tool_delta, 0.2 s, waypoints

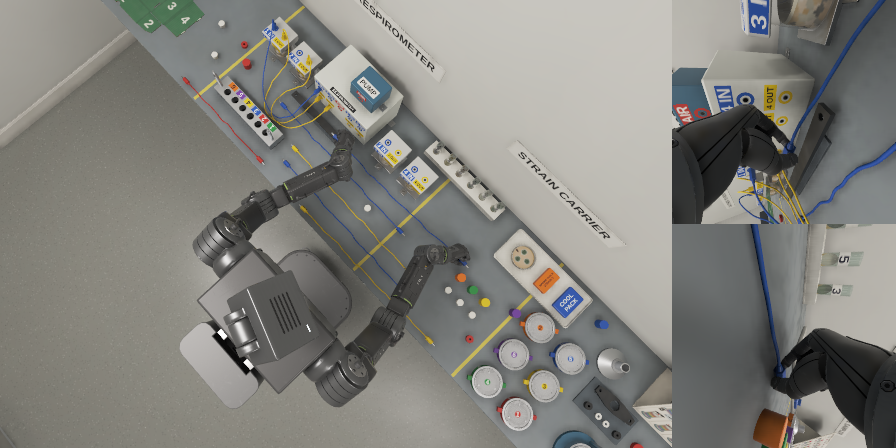R 460 1417 60, 53 67 -52, 70 -1 71, 2, tips 13 29 104, 13 51 106, 5 37 58, -8 34 51, -17 33 47. L 8 1360 505, -48 73 49, -71 0 -70, 4, tips 13 -28 104, 13 -51 106, 5 -37 55, -9 -35 49, -18 -35 44. Base. Camera 1428, 0 99 14, 100 0 0

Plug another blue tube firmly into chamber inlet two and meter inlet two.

R492499492501500500498t501512496i502486495m500500499r500500499l500500499 L494500495500500500496t500495499i501505499m500500500r500500500l500500500 B500500500
